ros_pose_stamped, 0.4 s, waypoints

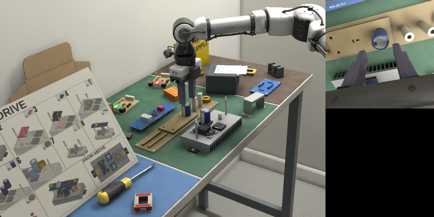R 774 184 80, 0 0 -100, 38 -92 0, 42. Base. Camera -306 831 697, 79 -41 -46, -49 -87 -7
pose: {position: {x: 0.7736, y: 0.1836, z: 0.0798}, orientation: {x: -0.981, y: -0.196, z: 0.002, w: 0.000}}
gripper: {position: 0.0423}
base: {forward: 0.0000, left: 0.0000, turn_left: 0.000}

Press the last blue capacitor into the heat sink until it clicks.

pose: {position: {x: 0.7830, y: 0.1836, z: 0.0718}, orientation: {x: -0.981, y: -0.196, z: 0.000, w: -0.002}}
